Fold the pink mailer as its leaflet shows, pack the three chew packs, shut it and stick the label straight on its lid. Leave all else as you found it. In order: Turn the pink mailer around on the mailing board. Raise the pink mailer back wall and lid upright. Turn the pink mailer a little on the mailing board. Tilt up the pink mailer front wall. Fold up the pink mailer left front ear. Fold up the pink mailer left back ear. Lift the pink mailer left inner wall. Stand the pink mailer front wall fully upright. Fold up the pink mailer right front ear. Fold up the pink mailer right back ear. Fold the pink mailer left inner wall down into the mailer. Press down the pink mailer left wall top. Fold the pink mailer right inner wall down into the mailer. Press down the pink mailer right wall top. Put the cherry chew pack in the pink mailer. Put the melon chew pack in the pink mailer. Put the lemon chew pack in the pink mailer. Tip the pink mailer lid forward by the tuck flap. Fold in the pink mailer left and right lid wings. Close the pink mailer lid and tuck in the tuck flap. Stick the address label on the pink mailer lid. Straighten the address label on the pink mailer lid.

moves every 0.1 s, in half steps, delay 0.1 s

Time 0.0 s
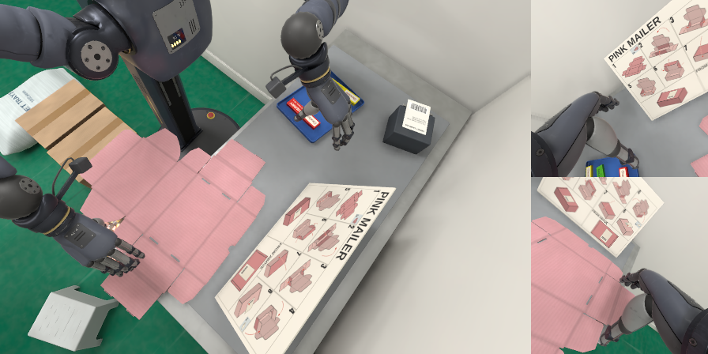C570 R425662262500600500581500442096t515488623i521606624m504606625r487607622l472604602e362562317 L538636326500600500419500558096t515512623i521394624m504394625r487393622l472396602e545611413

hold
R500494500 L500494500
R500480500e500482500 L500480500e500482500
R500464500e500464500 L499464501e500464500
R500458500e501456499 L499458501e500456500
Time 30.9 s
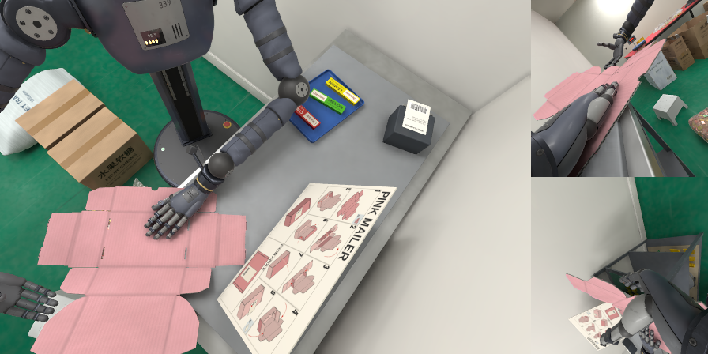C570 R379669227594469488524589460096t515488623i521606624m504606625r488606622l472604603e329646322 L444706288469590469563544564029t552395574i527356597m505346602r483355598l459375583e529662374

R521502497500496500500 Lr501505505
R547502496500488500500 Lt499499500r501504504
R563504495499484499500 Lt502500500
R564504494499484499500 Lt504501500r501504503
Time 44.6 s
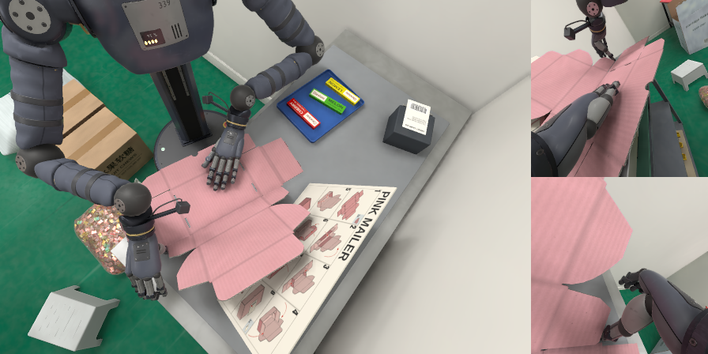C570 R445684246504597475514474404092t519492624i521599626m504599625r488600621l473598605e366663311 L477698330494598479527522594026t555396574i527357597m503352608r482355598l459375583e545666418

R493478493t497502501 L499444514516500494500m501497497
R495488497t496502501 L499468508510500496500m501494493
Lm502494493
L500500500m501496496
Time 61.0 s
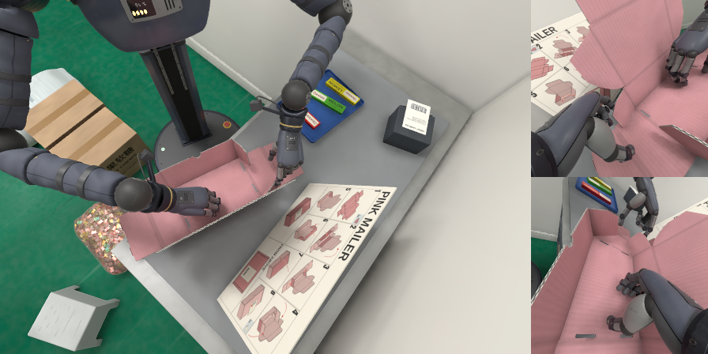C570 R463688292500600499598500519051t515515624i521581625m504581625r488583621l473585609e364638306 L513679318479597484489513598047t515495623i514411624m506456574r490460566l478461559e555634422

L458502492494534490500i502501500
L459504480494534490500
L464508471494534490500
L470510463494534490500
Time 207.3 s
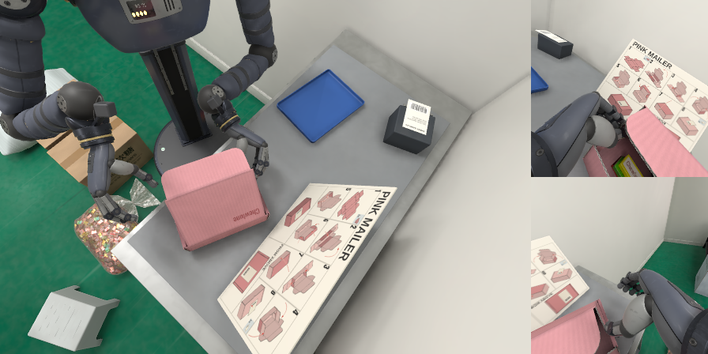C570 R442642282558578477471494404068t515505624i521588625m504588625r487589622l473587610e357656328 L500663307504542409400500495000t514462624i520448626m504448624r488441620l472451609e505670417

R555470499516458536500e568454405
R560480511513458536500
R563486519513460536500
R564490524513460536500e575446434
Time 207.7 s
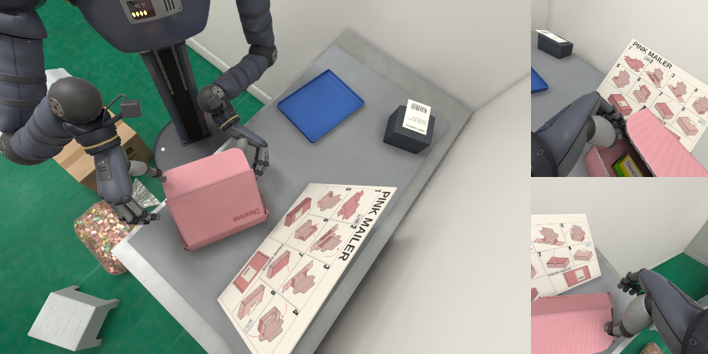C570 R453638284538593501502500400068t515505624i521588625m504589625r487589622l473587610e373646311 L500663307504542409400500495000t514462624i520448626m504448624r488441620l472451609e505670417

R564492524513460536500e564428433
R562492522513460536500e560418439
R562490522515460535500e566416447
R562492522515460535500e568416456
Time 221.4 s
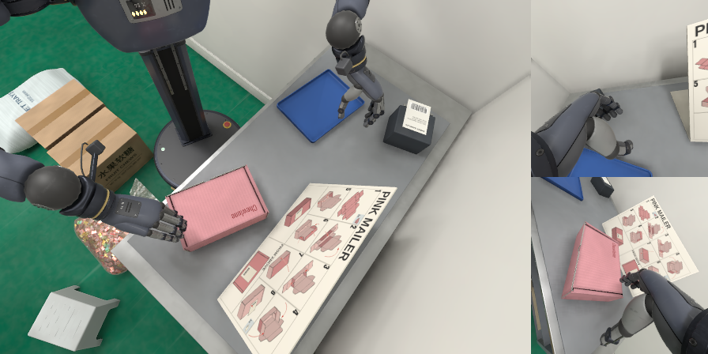C570 R446659272501599485600500503096t515488623i521606624m504606625r487607622l472603603e350582296 L571649346495596471402500518054t515488624i521419625m504418625r488418621l472416609e565599444

R505504485503466516500 L573504513508448515500
R504502486502470514500 L575504509508448515500e508512466
R503500492501480507500 L575506509505450514500e507510462
L575504509505450514500e505514461
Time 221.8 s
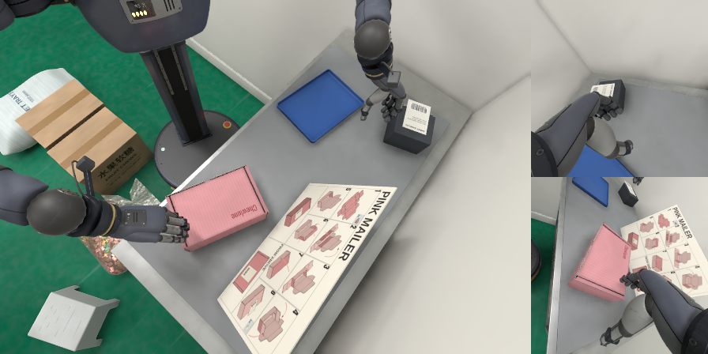C570 R447660269495599486597509524096t515488623i521606624m504606625r487607622l472603603e356584293 L587650348494596473403488479054t515488624i521419625m504418625r488418621l472416609e566602437

L573506510505448514500e506512455
L573504510506448513500e504514451
L574506512506448513500
L573508513506448516500
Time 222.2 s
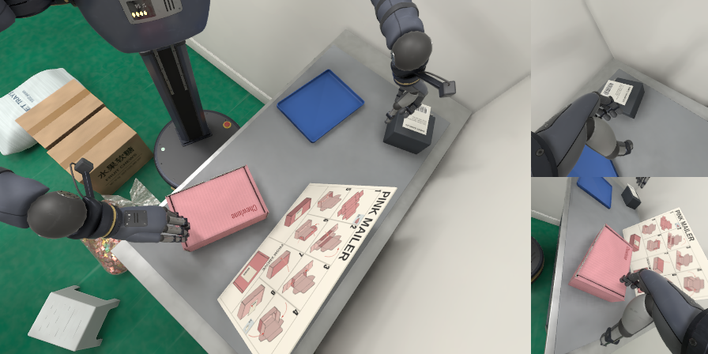C570 R446660270495599486597508524096t515488623i521606624m504606625r487607622l472603603e356584293 L603652351493596475420480444054t515488624i521419625m504418625r488418621l472416609e567605427

L573508516505448514500
L573510519506448513500
L571512526506448513500
L568514531505452514500
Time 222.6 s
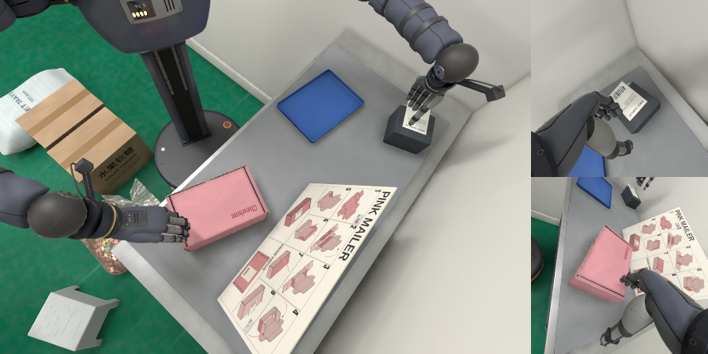C570 R446660270495599486597508524096t515488623i521606624m504606625r487607622l472603603e356584293 L618654355491597476450475417054t515488624i521419625m504418625r488418621l472416609e566606413

L566524548504464510500
L565532568504480504500
R499500501 L557538586503492500500
L541538589
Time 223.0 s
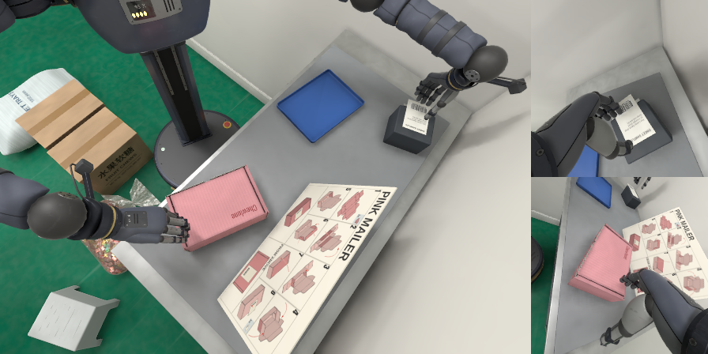C570 R446660269495599486597508524096t515488623i521606624m504606625r487607622l472603603e356584293 L631660367490597476467474409054t515488624i521419625m504418625r488418621l472416609e566606409

L523524560
L507508520499500499500
hold
hold
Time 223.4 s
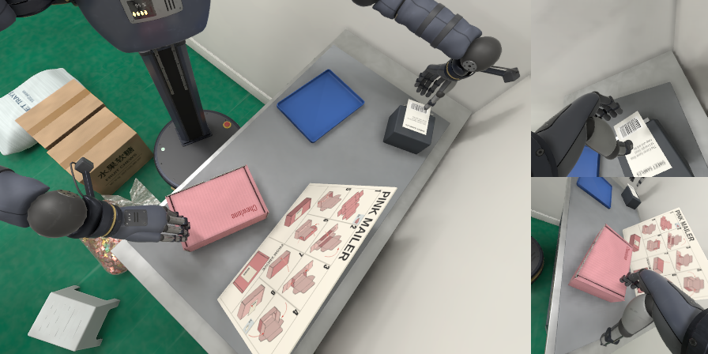C570 R446660270495599486597508524096t515488623i521606624m504606625r487607622l472603603e356584293 L634663375491597476467474409054t515488624i521419625m504418625r488418621l472416609e566607414

hold
hold
hold
hold
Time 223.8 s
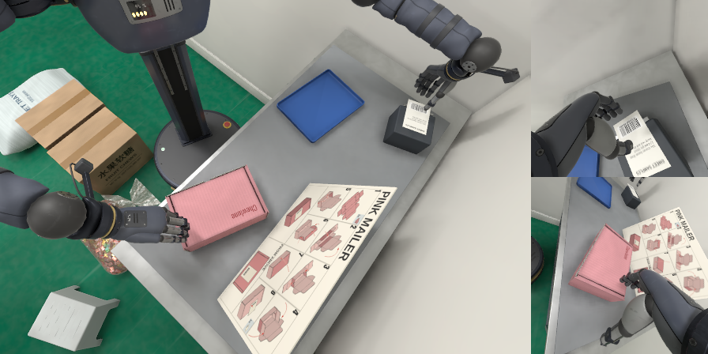C570 R446660270495599486597508524096t515488623i521606624m504606625r487607622l472603603e356584293 L634663375491597476467474409054t515488624i521419625m504418625r488418621l472416609e566607414

hold
hold
hold
hold
hold
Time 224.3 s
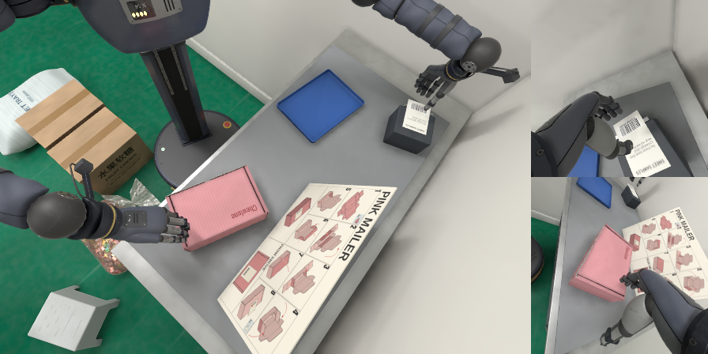C570 R446660269495599486597508524096t515488623i521606624m504606625r487607622l472603603e356584293 L634663375491597476467474409054t515488624i521419625m504418625r488418621l472416609e566607414

hold
hold
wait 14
L499512501496500501500
L496524501494500502500
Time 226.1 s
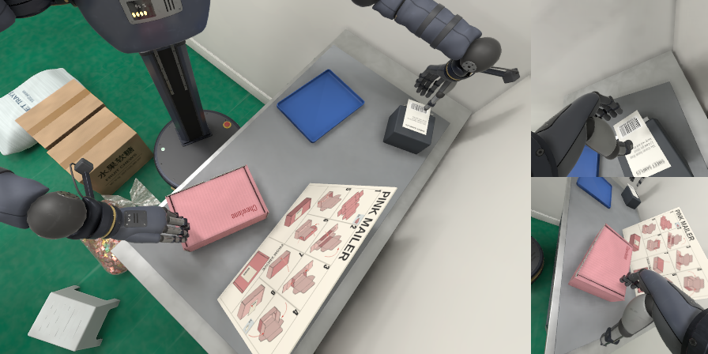C570 R446660269495599486597508524096t515488623i521606624m504606625r487607622l472603603e356584293 L634664375491596475467473410054t515488624i521419625m504418625r488418621l472416609e566608414

L497532503491500502500
L500536503490500504500e498506510
L499534499486500505500
L496530493483502507500
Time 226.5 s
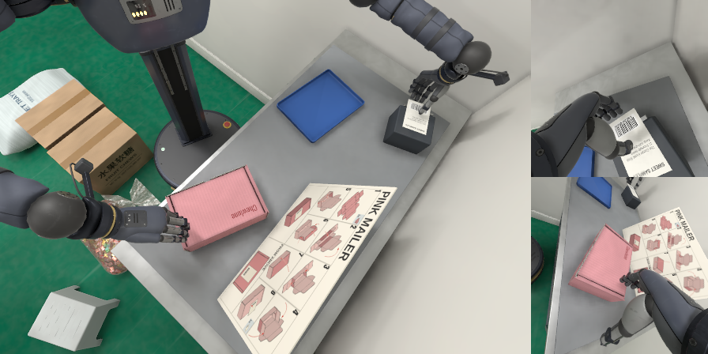C570 R446660269495599486597508524096t515488623i521606624m504606625r487607622l472603603e356584293 L634671375488594467468465412054t515488624i521419625m504418625r488418621l472416609e566609416

L493518483487502506500
L490504474491500502500t500496500i500504500m500504500r500504500l500505500
L491486478m500505500
L496476493t500495500i500505500r500505500l500506500
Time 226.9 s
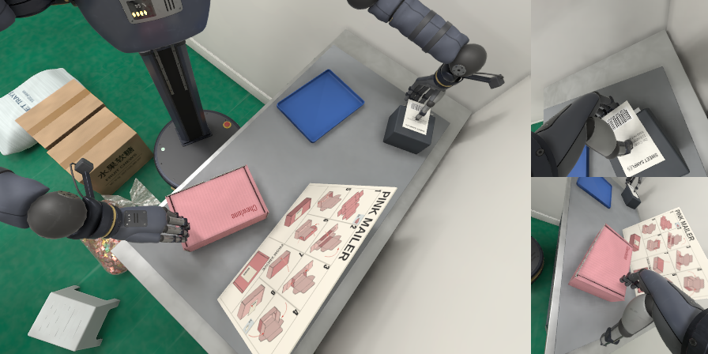C570 R446660269495599486597508524096t515488623i521606624m504606625r487607622l472603603e356584293 L632673370485591461468458415049t515485624i521422625m504421625r488421621l472420609e566610416

L501478504t500499500i500501500m499500500l500503500
L502488506t500495500i500503500m500501500r500504500l500503500
L501494504t500498500i500503500m500503500l500502500
L501496504t500498500i500502500m500501500r500505500l500504500
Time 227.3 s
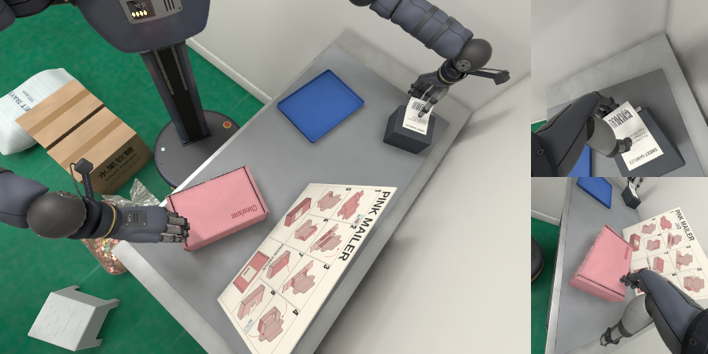C570 R446660270495599486597508524096t515488623i521606624m504606625r487607622l472603603e356584293 L632670371485591461468458415043t515482624i521425625m504422625r488425621l472423609e566609417

L501496504t500494499i500504499m500502500r500505500l500505500
L501494504t500496500i500505500m500505500l500506500
L501494504t500496500m500505500r500504500
L502494506t500498500i500503500m500505500r500504500l500504500
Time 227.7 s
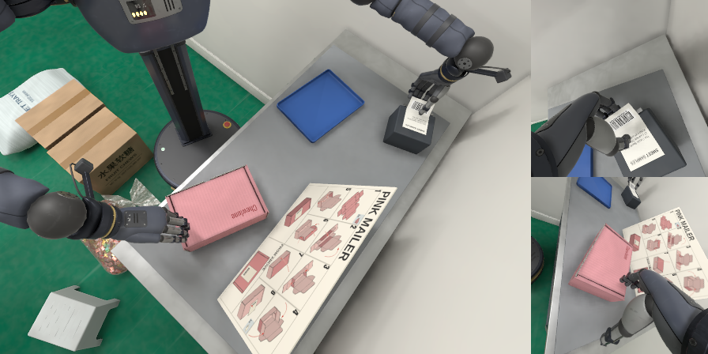C570 R446660269495599486597508524096t515488623i521606624m504606625r487607622l472603603e356584293 L632669372485591461468458415033t515477624i521430625m504428625r488431621l473430609e566609417

Lt500497500i500504500m500505500r500504500
L503496503t500493500i500504500m500508500r500504500l500505500
L500496503t500492500i500504500m500505500r500504500l500505500
L500496503i500504500m500505500r500504500l500505500
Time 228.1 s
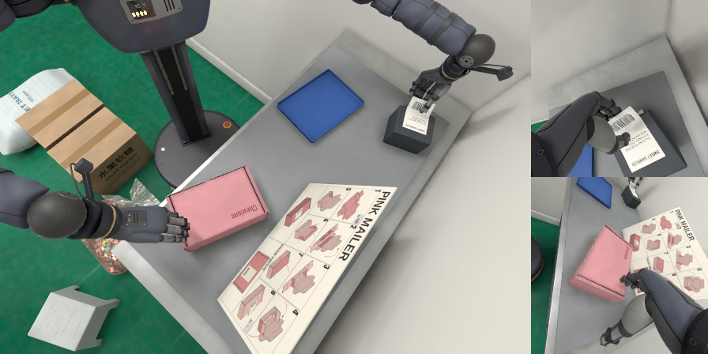C570 R446660269495599486597508524096t515488623i521606624m504606625r487607622l472603603e356584293 L633668373485591461468458415021t515471624i521435625m504435625r488436621l472435609e566608418

L500498503i500504500m500505500r500504500l500504500
L501498501t499497500i500504500r500504500l500505500
L501496501i500505500m500505500r500504500
L500496503t500497500i500505500m500505500r500504500l500505500
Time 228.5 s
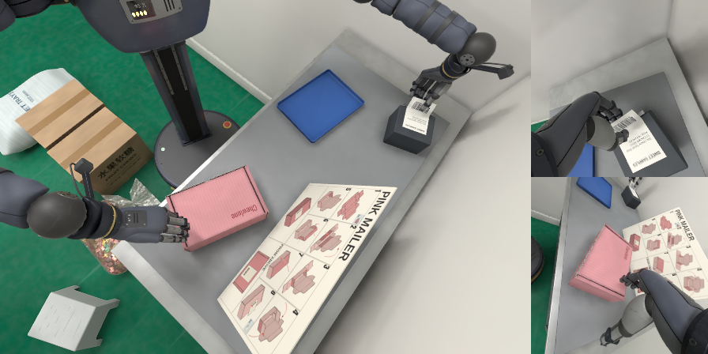C570 R446660269495599486597508524096t515488623i521606624m504606625r487607622l472603603e356584293 L633667373485591461468458415012t515467624i521440625m504440625r488441621l473440609e566608418

L501496504t500497500i500505500m500505500r500504500l500505500
Lt500497500i500505500m500505500r500504500l500505500
Lt500496500i500505500m500505500r500504500l500504500
Lt500496500i500505500m500505500r500504500
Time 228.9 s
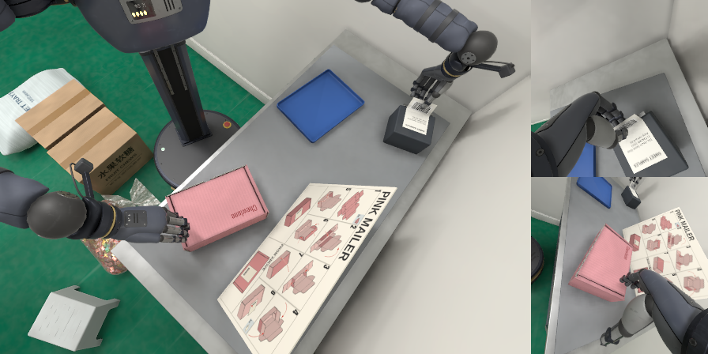C570 R446660270495599486597508524096t515488623i521606624m504606625r487607622l472603603e356584293 L633667374485591461468458415002t515463624i521446626m504446625r488445621l472446609e566608418

Lt500496500i500504500m500503500r500504500
Lt500499500i500502500m500501500l500501500
Lt500496499i500502499m500501499r500505500l500504500
Lt501492497i499504498m500503498
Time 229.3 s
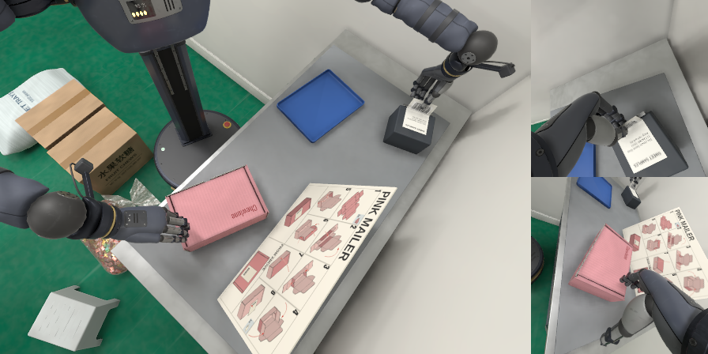C570 R446660269495599486597508524096t515488623i521606624m504606625r487607622l472603603e356584293 L633667374485591461468458415000t515462625i521449626m504448626r488450622l472448609e566608418

Lt501489496i499505497
hold
Li500507498m500504499
L499498501i500507498m500505498
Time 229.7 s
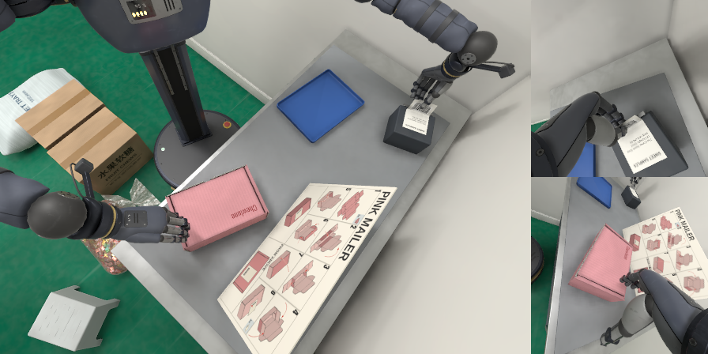C570 R446660269495599486597508524096t515488623i521606624m504606625r487607622l472603603e356584293 L633667374485591461468458415000t515460624i521448625m504448625r488453622l473451609e566608418

hold
L499486499m501504498
L498460494
L495440488
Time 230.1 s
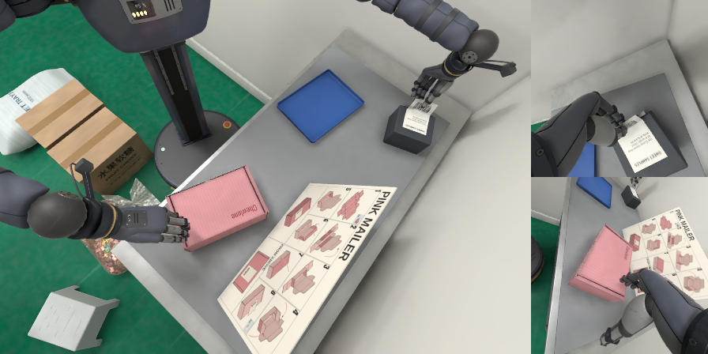C570 R446660269495599486597509524096t515488623i521606624m504606625r487607622l472603603e356584293 L633663373485591461468458415000t515460624i521449625m504449625r488453622l473451609e567607419

L494440487
L494446484
L494450481
L493452480
